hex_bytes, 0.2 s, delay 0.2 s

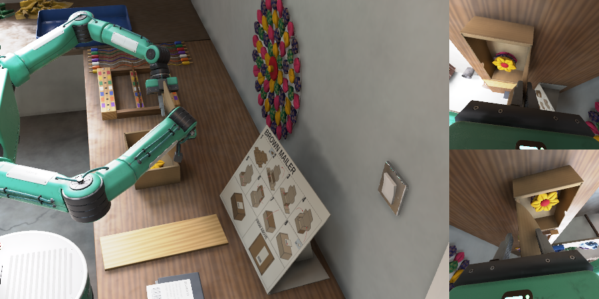R -137 995 1366, -16 76 62, -97 0 -25, 50. L -184 1000 1539, 16 77 -62, 97 0 25, 7. Base. Camera 1963, 2 60 80, 100 -3 0

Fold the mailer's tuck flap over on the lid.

80870E64F7F78BA7E68C3800800800800800800F46800800800
